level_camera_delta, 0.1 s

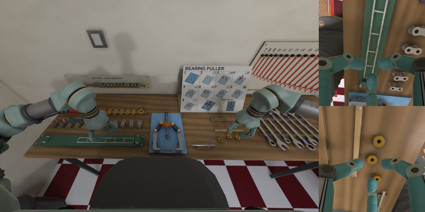R 399 495 289, 0 100 0, -37 0 -93, 36, tips 0 -26 147, 23 13 146, -22 13 147. L -262 466 262, 0 100 0, -62 0 79, 24, tips 0 20 133, 17 -10 133, -17 -10 133. Base. Head 0 46. Camera 566, 0 73 69, 100 0 0

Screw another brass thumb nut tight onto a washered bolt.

R498510499500500500498t500502499i498499499m502498499 L500500500500500500499t500500500i500500500m500500500 B500500500
